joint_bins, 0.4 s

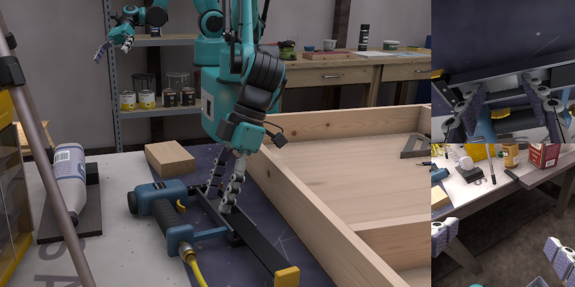R joints 10 18 160 58 74 121, 452 -35 219, 41 76 -51, 74 -60 -31, 116. L joints 74 54 138 19 82 111, 291 770 44, 34 3 -94, -10 99 0, 56. Torso joints 234. Camera 500 1443 413, -27 -90 -34, -96 29 0

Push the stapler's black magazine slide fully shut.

128 128 128 128 128 128 255 131 110 108 128 112 94 101 128
